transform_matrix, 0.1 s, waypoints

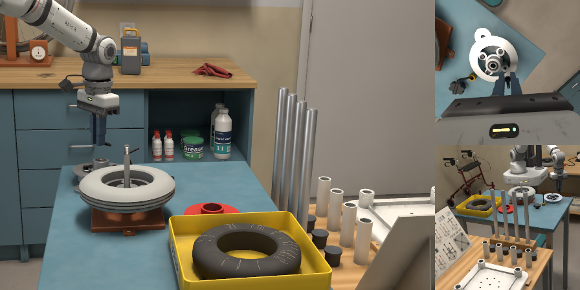R 484 490 95, -3 -1 -100, -61 79 1, 12. Base. Camera 511 -932 534, 18 94 -30, 98 -18 4
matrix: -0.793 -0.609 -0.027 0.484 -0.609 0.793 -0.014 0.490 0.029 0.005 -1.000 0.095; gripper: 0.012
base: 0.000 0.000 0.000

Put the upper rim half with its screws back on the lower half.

matrix: -0.429 -0.903 -0.027 0.483 -0.901 0.430 -0.059 0.487 0.065 -0.001 -0.998 0.097; gripper: 0.000
